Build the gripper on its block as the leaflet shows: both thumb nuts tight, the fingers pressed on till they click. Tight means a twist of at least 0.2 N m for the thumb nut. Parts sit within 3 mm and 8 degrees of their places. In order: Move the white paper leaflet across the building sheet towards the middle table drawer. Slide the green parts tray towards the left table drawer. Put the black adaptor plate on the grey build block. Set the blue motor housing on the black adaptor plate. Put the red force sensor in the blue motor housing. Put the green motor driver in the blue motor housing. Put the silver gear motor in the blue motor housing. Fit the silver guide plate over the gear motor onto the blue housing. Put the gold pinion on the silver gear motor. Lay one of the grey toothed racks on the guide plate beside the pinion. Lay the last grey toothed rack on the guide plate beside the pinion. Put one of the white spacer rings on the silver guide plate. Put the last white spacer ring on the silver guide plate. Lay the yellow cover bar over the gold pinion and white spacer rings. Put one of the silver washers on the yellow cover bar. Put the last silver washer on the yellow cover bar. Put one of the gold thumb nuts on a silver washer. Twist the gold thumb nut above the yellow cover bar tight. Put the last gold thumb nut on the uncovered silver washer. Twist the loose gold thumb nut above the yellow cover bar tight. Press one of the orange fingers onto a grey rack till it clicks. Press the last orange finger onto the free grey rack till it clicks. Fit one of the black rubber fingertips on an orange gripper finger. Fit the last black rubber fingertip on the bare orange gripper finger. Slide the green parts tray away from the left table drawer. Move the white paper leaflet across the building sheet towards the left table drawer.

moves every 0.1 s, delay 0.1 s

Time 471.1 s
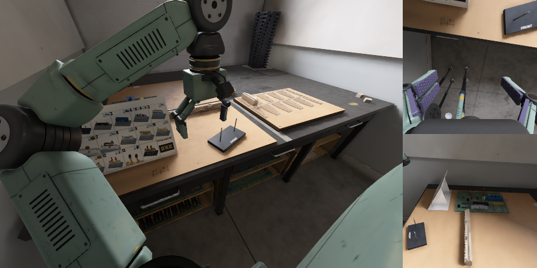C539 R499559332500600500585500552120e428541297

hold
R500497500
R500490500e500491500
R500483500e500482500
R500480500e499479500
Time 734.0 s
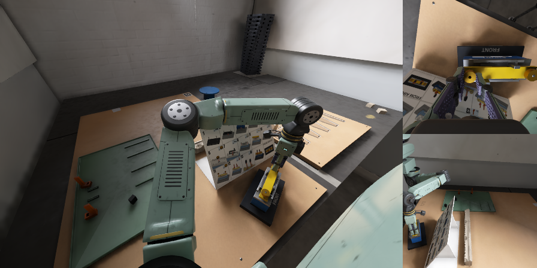C539 R574615344501600499439500421024e484556332

R500502500500504500500
R500502500500524499500
R500502500500546499500
R500502500501557499500
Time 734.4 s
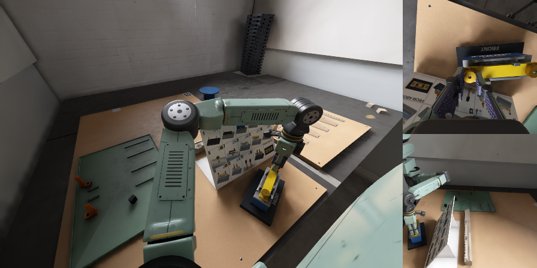C539 R574616344502600499428500431024e483557333

R500502500501559499500
R500502500501559499500
R500502499501558499500
R500502499501560499500e500517504
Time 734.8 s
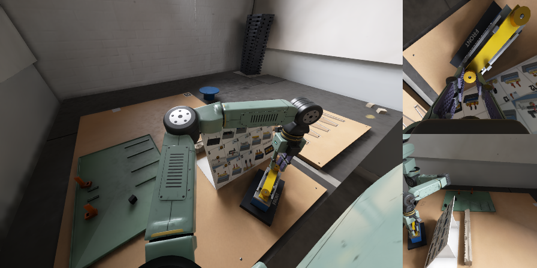C539 R574616344501600499400501509024e484562334

R500502499501559499500
R499502499501558499500
R499502499501558499500
R499502499501559500500
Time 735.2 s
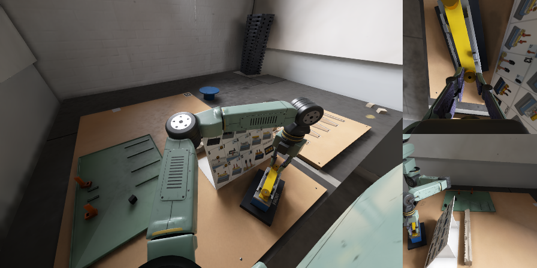C539 R575616344502600499445501584024e484568335

R499502499501558500500
R499502500501557500500
R499502500501559500500
R498502500501560500500
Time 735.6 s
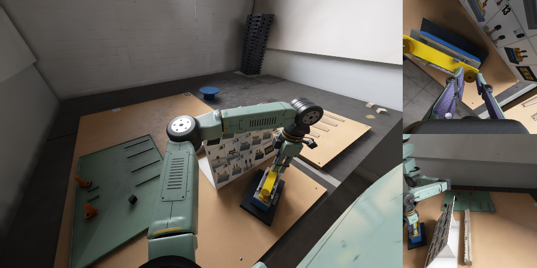C539 R575616344502600499529500596024e485571336

R498502500502559499500e496495499
R498502500502558499500
R498502501501559500500
R499502501501558500500
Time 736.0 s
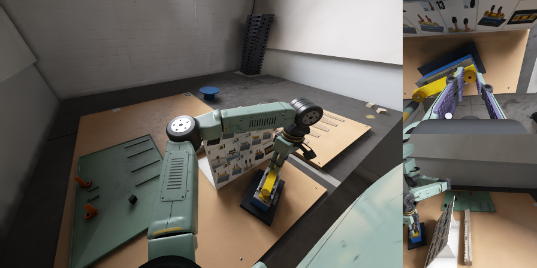C539 R575616344502600499593498537024e485571336

R499501501501557499500e499500500
R499501501501558499500e497494499
R499501501502558499500
R499501501501559498500
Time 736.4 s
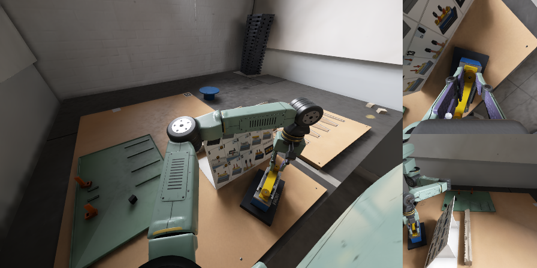C539 R574616343501600498588498452024e485571336

R499501501501554499500
R500501501501534500500
R500501501500512500500
hold
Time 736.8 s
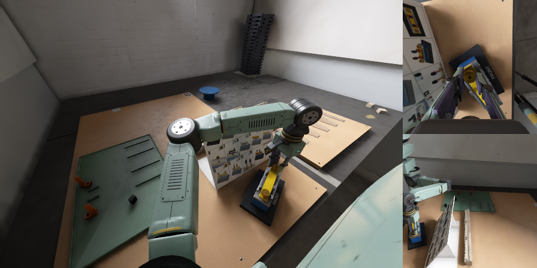C539 R574616344501600499533498406024e485573336

hold
R500501501500500500515
R500501501500500500506
hold
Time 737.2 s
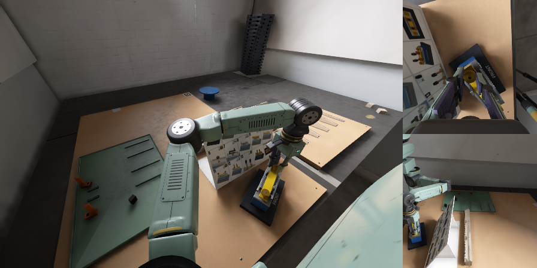C539 R574616344502600499531498405025e485573336

hold
R500500499500496500500
R500500499500475500500
R501500500500453500500
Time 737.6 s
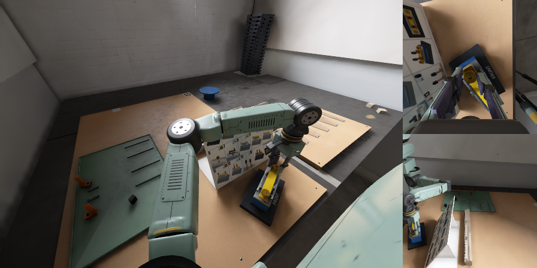C539 R574616344502600499539498408030e485573336

R501500500499445501500
R501500500498443501500
R501500500499443500500
R500501500499442500500
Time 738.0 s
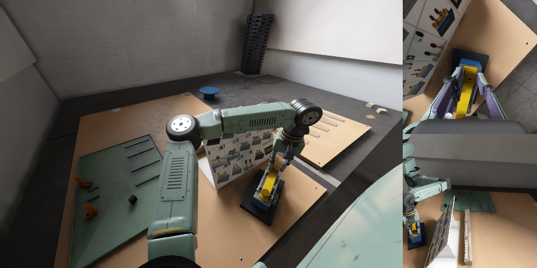C539 R574616344502600499595498468030e485569336

R500500500499442501500
R500500500499442501500
R500500500499443500500
R500500500499442500500
